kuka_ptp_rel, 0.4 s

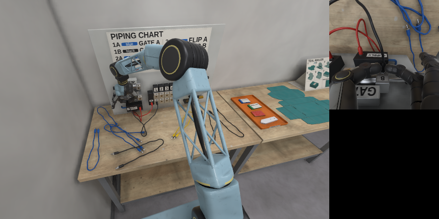R joints 2 40 29 80 -27 54 -53, 852 215 159, 21 1 -98, 6 100 2, 6, tips 0 -18 159, 30 95 176, 0 11 161, -30 94 177. Torso joints 469. Base. Head -16 40. Camera 21 180 750, 74 -21 -64, -28 -96 0

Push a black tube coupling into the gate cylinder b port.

PTP_REL {A1 0.27, A2 -1.43, A3 0.13, A4 2.13, A5 0.24, A6 -0.76, A7 0.48}
GRIP(9.5)
SET_thumb({thumb_x 0.0, thumb_y -7.7, thumb_z 2.9})
SET_middle({middle_x 0.0, middle_y 10.0, middle_z 4.3})
